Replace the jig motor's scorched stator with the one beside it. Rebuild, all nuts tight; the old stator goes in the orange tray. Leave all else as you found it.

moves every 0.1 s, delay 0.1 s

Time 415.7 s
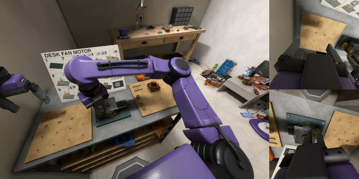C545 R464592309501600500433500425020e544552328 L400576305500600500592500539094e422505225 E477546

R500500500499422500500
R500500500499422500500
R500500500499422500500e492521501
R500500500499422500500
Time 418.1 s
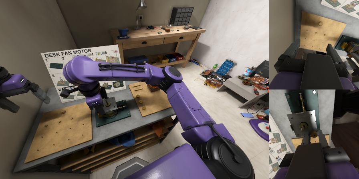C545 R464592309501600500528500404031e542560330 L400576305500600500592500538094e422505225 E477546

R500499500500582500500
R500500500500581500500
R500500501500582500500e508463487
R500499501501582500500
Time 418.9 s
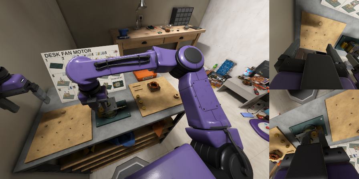C545 R464592309500600500402500482031e547537322 L400576305500600500592500538094e422505225 E477546

R500499500500582500500e501467475
R500499501501582500500
R500499501501582500500e497468470
R500500500501582500500
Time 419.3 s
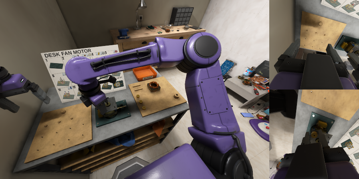C545 R464592309500600500425500566031e547526314 L400576305500600500592500539094e422505225 E477546

R500499500500581500500
R500499500500581500500e493472463
R500499501500582500500
R501500501500582500500
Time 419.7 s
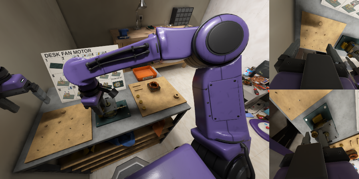C545 R464592309501600500514500599031e545516303 L400576305500600500592500538094e422505225 E477546

R500500501501582500500e487480458
R500500500501582500500
R500499500501582500500e489489469
R500499501501578501500e494493481
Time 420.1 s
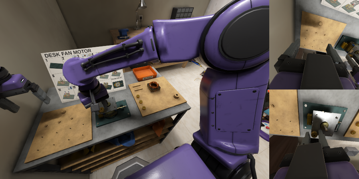C545 R464592309501600500586499551031e541509290 L400576305500600500592500538094e422505225 E477546

R500499501500557501500
R501500501500533500500
hold
hold
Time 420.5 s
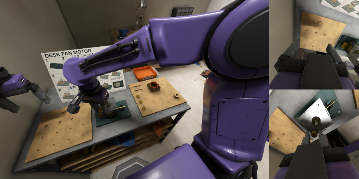C545 R464592309500600500599500484031e539508285 L400576305500600500592500538094e422505225 E477546

hold
hold
R500500500500500500469
hold
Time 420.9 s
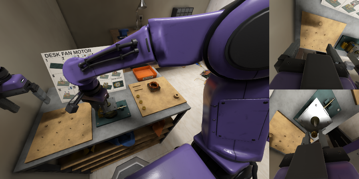C545 R464592309501600500598499480031e539508285 L400576305500600500592500538094e422505226 E477546

hold
hold
R500500499500496500500
R500500499500476500500
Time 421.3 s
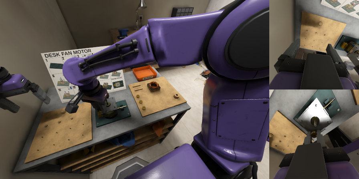C545 R464592309501600500598499480021e538508285 L400576305500600500592500538094e422505225 E477546

R500500499500453500500e511509527
R500500499499435500500
R500500499499427500500
R500500500499424500500e514521543
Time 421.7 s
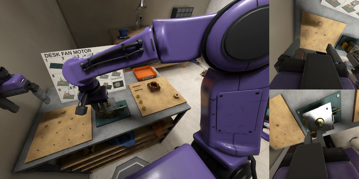C545 R464592309501600501596499527021e541509290 L400576305500600500592500538094e422505225 E477546

R500500500499422500500
R500500500499422500500
R500500500499422500500e509529538
R500500500499422500500
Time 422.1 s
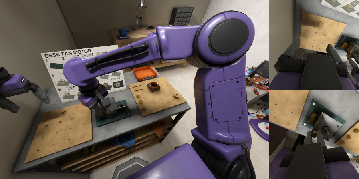C545 R464592309501600500543499590021e545516303 L400576305500600500592500538094e422505225 E477546

R500500500499422500500
R500500500499423500500e504533532
R500500500499423500500
R500500501499423500500
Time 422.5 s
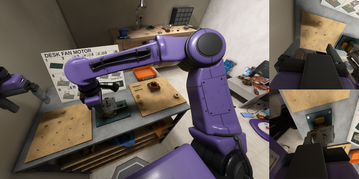C545 R464592309501600500461500592021e547525313 L400576305500600500592500539094e422505225 E477546

R500500501499422500500e500535525
R500500501499422500500
R500500501499422500500e497537521
R500500501500423500500
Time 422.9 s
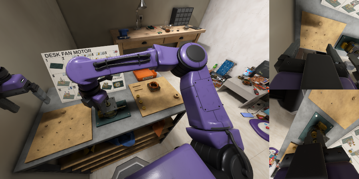C545 R464592309500600500405500532021e547536322 L400576305500600500592500538094e422505225 E477546

R500500501500423500500e495537516
R500500501500423500500
R500500501500422500500e492537512
R500500500499422500500
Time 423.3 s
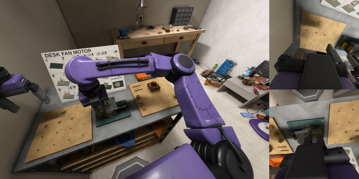C545 R464592309500600500408500460021e545547327 L400576305500600500592500538094e422505225 E477546

R500500500499422500500e491539509
R500500500499423500500
R500500500500423500500
R500500500499423500500
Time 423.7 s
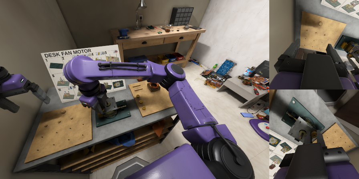C545 R464592309501600500480500402021e542558330 L400576305500600500592500538094e422505225 E477546

R500500500499422500500e492521501
R500500500499422500500
R500500500499422500500
R500500500499422500500
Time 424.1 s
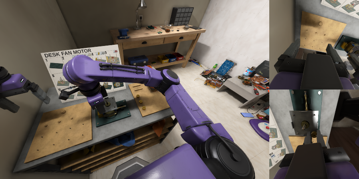C545 R464592309501600501551500414021e540566330 L400576305500600500592500538094e422505225 E477546

R500500500499426500500
R500500500499446500500
R500500500500469500500
hold
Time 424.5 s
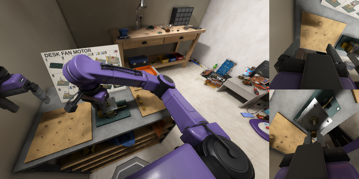C545 R464592309500600500598500481021e537573330 L400575305500600500592500539094e423505225 E477546

hold
hold
hold
R500500500500505500511
R500500500500514500500
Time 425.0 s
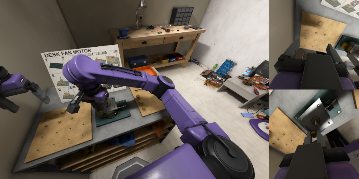C545 R464592309500600500599500487021e537574330 L400575305500600500592500538094e422505225 E477546

R500500500500535500500
R500500500500556500500
R500500500500571500500e512475502
R500500500500578500500
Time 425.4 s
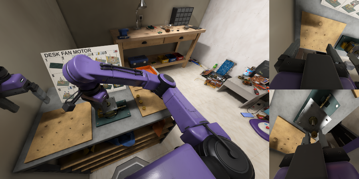C545 R464592309500600500591500459032e538571330 L400576305500600500592500538094e422505225 E477546

R500500500500580501500
R500499500500582501500e512464497
R500499500500582501500
R500499500500582500500e511464493
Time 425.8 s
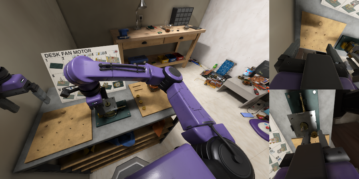C545 R464592309500600500528500404032e542561330 L400576305500600500592500538094e422505225 E477546

R500499500500582500500
R500500500500582500500e508464489
R500499500501582500500
R500500500500582500500e507464486
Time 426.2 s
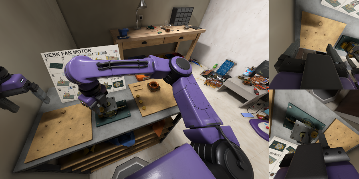C545 R464592309500600500443500418032e545549327 L400576305500600500592500539094e422505225 E477546

R500499500500582500500
R500499501500581500500e504465481
R500499501501581500500
R500499501501582500500e502466477
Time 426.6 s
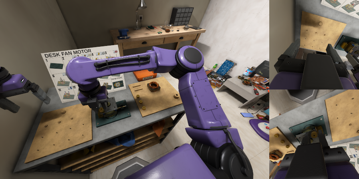C545 R464592309500600500400500493032e547537322 L400576305500600500592500538094e422505225 E477546

R500500500501582500500
R500500500500582500500
R500500500500582500500e498468470
R500499500500582500500
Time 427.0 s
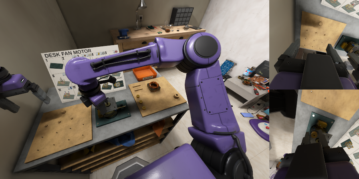C545 R464592309501600500432500573032e547526314 L400576305500600500592500538094e422505225 E477546

R500499500500582500500
R500499501501582500500e493472463
R500499500501582500500
R500500501501582500500
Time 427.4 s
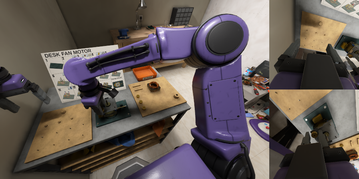C545 R464592309501600500515500599032e545516303 L400576305500600500592500538094e422505225 E477546

R500500500500582500500e487480458
R500500501500582501500
R500499501500582501500e490489469
R501499501501578500500e494494481
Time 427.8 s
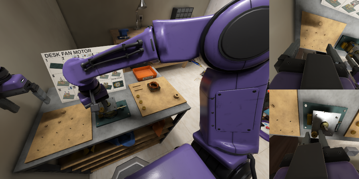C545 R464593309501600500580500560032e541510290 L400576305500600500592500538094e422505226 E477546

R501499500500557500500
R500500500500533500500
R500500500
hold
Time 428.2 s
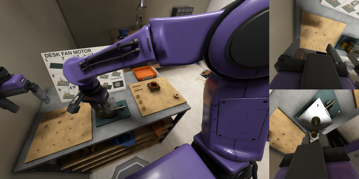C545 R464592309500600500599500484032e539508285 L400576305500600500592500538094e422505225 E477546

hold
hold
R500500500500500500469
hold
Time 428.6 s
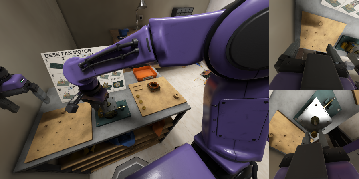C545 R464592309500600500598500480032e539508285 L400576305500600500592500538094e422505225 E477546

hold
hold
R500500500500496500500
R500500500500476500500
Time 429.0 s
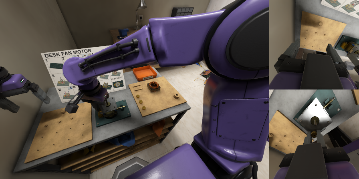C545 R464592309500600500598500480021e539508285 L400576305500600500592500538094e422505225 E477546

R500500500500453500500e510508527
R500500500500435500500
R500500500499427500500
R500500500499424500500e513521542
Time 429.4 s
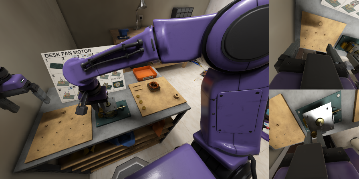C545 R464592309500600501598500518021e541510291 L400576305500600500592500538094e422505225 E477546

R500500500499423500500
R500500500500423500500e511527540
R500500500500423500500
R500500500500423500500
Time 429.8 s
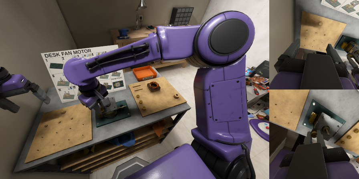C545 R464592309500600500544500590021e545516303 L400576305500600500592500538094e422505225 E477546

R500500500499422500500e505532534
R500500500499422500500
R500500500499422500500e502535530
R500500500499423500500
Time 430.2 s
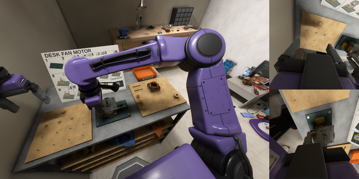C545 R464592309500600500461500592021e547525314 L400576305500600500592500538094e422505225 E477546

R500500500500423500500e499535525
R500500500499423500500
R500500500500422500500e497537521
R500500500499422500500
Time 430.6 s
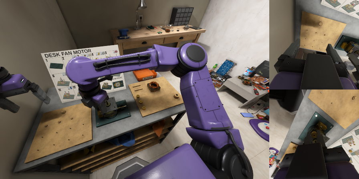C545 R464592309500600500409500542021e547536322 L400576305500600500592500538094e422505225 E477546

R500500500500422500500
R500500500499423500500e494537514
R500500500500423500500
R500500500500423500500e490537510
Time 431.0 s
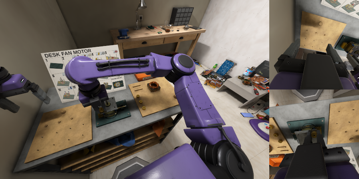C545 R464592309500600500413500450021e546547327 L400576305500600500592500538094e422505225 E477546

R500500500500422500500
R500500500500422500500e488536506
R500500500499422500500
R500500500499422500500
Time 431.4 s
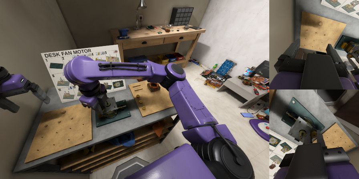C545 R464592309500600500480500402021e543558330 L400576305500600500592500538094e422505225 E477546

R500500500499423500500e492521501
R500500500500423500500
R500499500500423500500
R500498500500422500500
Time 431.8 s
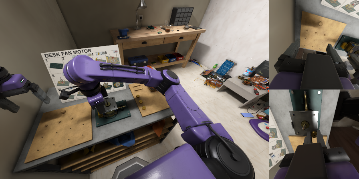C545 R464592309500600500560500420021e540566330 L400576305500600500592500538094e422505225 E477546

R500497500500426500500
R499498500500446500500
R499499500500469500500
hold
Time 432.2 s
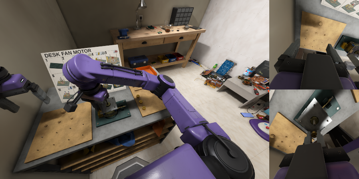C545 R464591309500600500598500480021e537573330 L400576305500600500592500538094e422505225 E477546

hold
hold
hold
R501484500500508500500
R504471502500519500500
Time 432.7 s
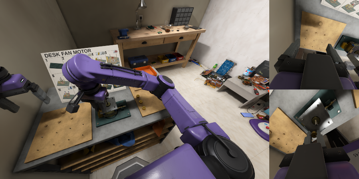C545 R464591309500600500599500487021e536573330 L400576305500600500592500538094e422505225 E477546

R515468506500538500500
R528476511500555500500
R540486516500569500500e551465504
R547493519500575500500e560471502
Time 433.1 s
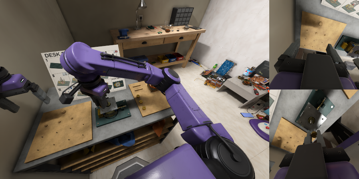C545 R468583311500600500590500456021e542563330 L400576305500600500592500538094e423505226 E477546

R550497521500578500500
R551499521500579500500
R551499521500579500500
R552499520500579500500e562477483
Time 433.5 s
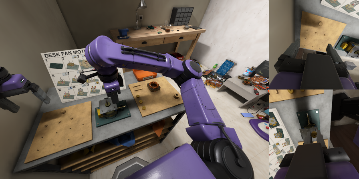C545 R482582317500600500528500404021e561554330 L400576305500600500592500538094e422505225 E477546

R552499521500580500500e559481479
R552499521500580500500e556485477
R552500521499580500500e553488474
R551500520499579499500e549491473
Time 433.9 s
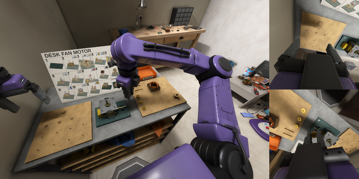C545 R499582323500600500444500417021e580547324 L400576305500600500592500538094e422505225 E477546

R551501520500579499500e545495473
R549503519500578499500e541500474
R543512517500575499500
R535524514500571499500
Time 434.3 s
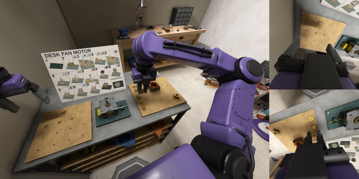C545 R515582330500600500401500489021e596545316 L400576305500600500592500538094e422505225 E477546

R523543510500565499500
R512557505500559499500
R505563502500547500500
R502559501501534500500
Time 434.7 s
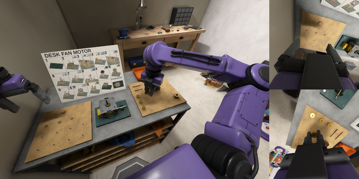C545 R524593333500600500419500559021e604549311 L400576305500600500592500538094e422505225 E477546

R501547500501520500500e503517504
R500534499
R500520499500504500500
hold
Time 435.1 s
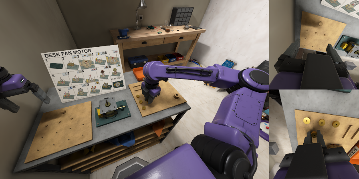C545 R524609334500600500440500580021e605554312 L400576305500600500592500538094e422505225 E477546

hold
R500501500
hold
hold
R500500500500500500511
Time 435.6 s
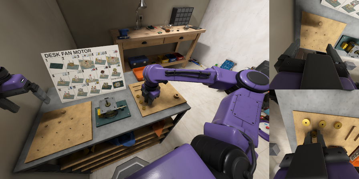C545 R524612334500600500441500581021e605555312 L400576305500600500592500538094e422505225 E477546

hold
hold
hold
R500492500
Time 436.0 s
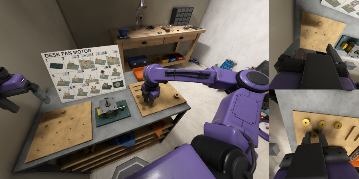C545 R524612334500600500441500581032e605555312 L400576305500600500592500538094e422505225 E477546

R500479500
R500463500500501500500
R500448500500503500500
R496439499500504500500
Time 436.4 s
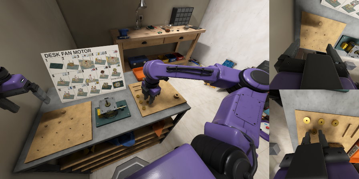C545 R524605334500600500442500581032e605553312 L400576305500600500592500538094e422505225 E477546

R488436496500505500500e486469497
R474446492500506500500
R458463488500507500500
R444480485500508500500
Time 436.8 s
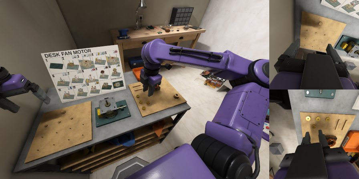C545 R521588333500600500446500584032e601544310 L400576305500600500592500538094e422505225 E477546

R436492483500508500500e444469513
R432498482500509500500e440473513
R431500481500509500500e438477510
R431501480500509501500e436480507
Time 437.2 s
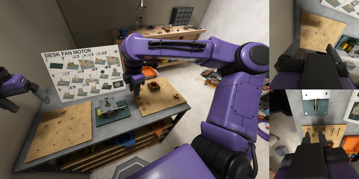C545 R501583328501600500454500589032e585533314 L400576305500600500592500539094e422505225 E477546

R431501480500508501500e435483503
R433501481500508501500e437487500
R437501482500508501500
R450502486500506501500
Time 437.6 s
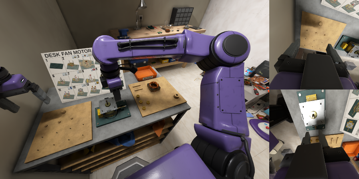C545 R482583322501600500462500592032e565527316 L400576305500600500592500539094e422505225 E477546

R468502491
hold
hold
R499500500
